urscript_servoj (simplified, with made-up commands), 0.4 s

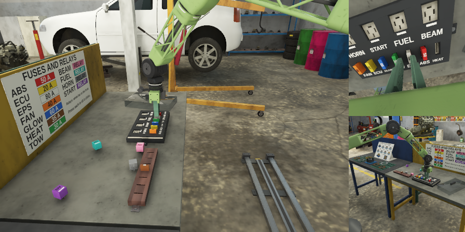R joints 16 68 72 0 40 -39, 1015 -268 52, 0 0 -100, 39 -92 0, 18. Torso joints 816. Base. Camera 484 572 510, 42 -81 -42, -89 -45 -2
servoj([0.2737, 1.1843, 1.2480, 0.0027, 0.7059, -0.6748])
rq_move(211)
set_torso([0.816])
set_base([0.000, 0.000, 0.0000])

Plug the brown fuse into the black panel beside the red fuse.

servoj([0.1877, 1.1020, 1.4548, 0.0016, 0.5818, -0.5882])
set_base([0.000, 0.000, 0.0007])
